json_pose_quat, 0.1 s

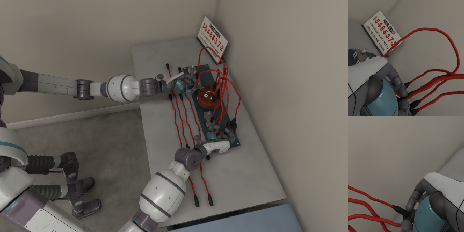R 916 -326 951, 67 70 -25, 68 -71 -18, 11, tips 23 35 133, 26 79 135, 8 55 93. L 924 -78 969, 65 -72 -23, -71 -69 13, 0, tips 23 -45 133, 27 -70 136, 9 -56 78. Base. Camera 491 -655 1835, 24 47 -85, 89 -46 0
{"right": {"position": [0.916, -0.326, 0.951], "rotation": [0.293, -0.751, -0.244, -0.539], "gripper": 0.011, "thumb": [0.023, 0.035, 0.133], "index": [0.026, 0.079, 0.135], "middle": [0.008, 0.055, 0.093]}, "left": {"position": [0.924, -0.078, 0.969], "rotation": [0.290, 0.738, -0.269, 0.547], "gripper": 0.000, "thumb": [0.023, -0.045, 0.133], "index": [0.027, -0.070, 0.136], "middle": [0.009, -0.056, 0.078]}, "base": [0.000, 0.000, 0.000]}

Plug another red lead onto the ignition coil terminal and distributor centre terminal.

{"right": {"position": [0.867, -0.288, 0.935], "rotation": [0.286, -0.744, -0.257, -0.547], "gripper": 0.008, "thumb": [0.024, 0.038, 0.133]}, "left": {"position": [0.977, -0.077, 0.969], "rotation": [0.269, 0.752, -0.234, 0.555], "thumb": [0.026, -0.054, 0.129], "index": [0.029, -0.061, 0.131]}}
